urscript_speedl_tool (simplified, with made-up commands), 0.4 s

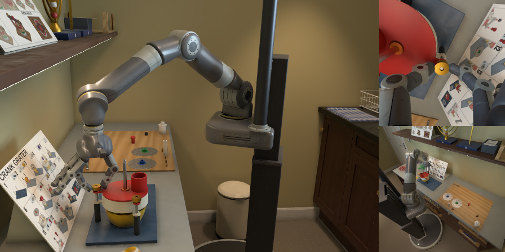R -292 519 1065, -1 100 0, -89 -1 -45, 25, tips 0 -25 175, 30 123 158, 0 23 178, -30 123 158. Base. Camera 672, 1 28 96, 100 -3 0

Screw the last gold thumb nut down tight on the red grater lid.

speedl(in_tool([0.000, 0.000, 0.002, 0.00, -0.01, 1.82]), a=5)
rq_move(241)
set_thumb([0.000, 0.008, -0.003])
set_index([0.000, -0.027, 0.019])
set_middle([0.000, -0.011, -0.006])
set_ring([0.000, -0.026, 0.020])
set_base([0.000, 0.000, 0.000])
